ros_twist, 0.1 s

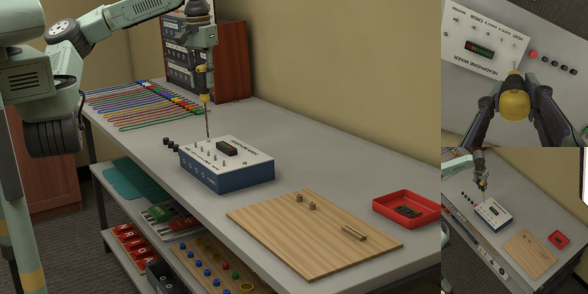R 667 137 232, 0 0 -100, -34 94 0, 30. Base. Camera -8 -1182 576, 44 83 -34, 86 -50 -8

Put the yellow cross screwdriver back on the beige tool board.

twist: {linear: {x: 0.000, y: 0.000, z: 0.000}, angular: {x: 0.00, y: 0.00, z: 0.00}}
gripper: {position: 0.019}
cmd_vel: {linear: {x: 0.000, y: 0.000}, angular: {z: 0.00}}
